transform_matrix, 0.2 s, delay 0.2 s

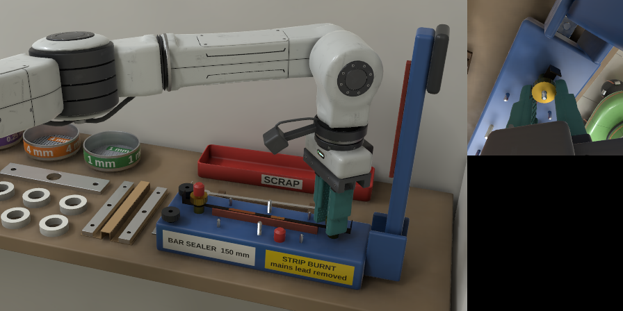R 733 -481 80, 0 0 -100, -88 -48 0, 24. Camera -92 -416 618, 88 8 -48, 10 -99 3
matrix: 0.480 -0.877 0.002 0.733 -0.877 -0.480 -0.004 -0.481 0.004 0.000 -1.000 0.080; gripper: 0.024

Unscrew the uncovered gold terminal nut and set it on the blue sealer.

matrix: -0.426 -0.905 -0.003 0.739 -0.905 0.426 -0.003 -0.481 0.004 0.002 -1.000 0.080; gripper: 0.039
